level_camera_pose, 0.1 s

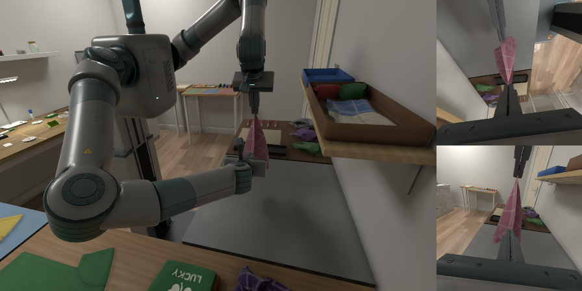R 103 405 681, 27 30 92, 96 -1 -28, 1. L 127 252 768, 14 85 51, -96 0 27, 2. Camera 1377, -2 46 89, 100 5 0
R526601420527530592596499472001 L532563442514585551404500527002

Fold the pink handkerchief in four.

R526602422526531591596500472037 L532562442514585551404500527003
